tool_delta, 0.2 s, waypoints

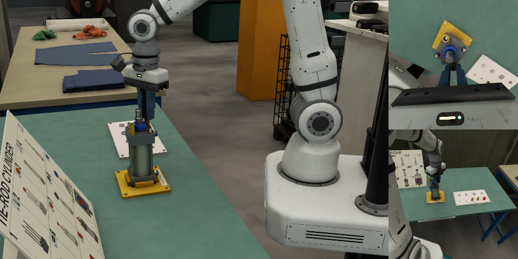R -117 387 1023, 0 100 -1, -81 1 58, 13. Base. Camera 573, 0 39 92, 100 -1 0

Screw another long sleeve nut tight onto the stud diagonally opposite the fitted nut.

R500500500500500523493
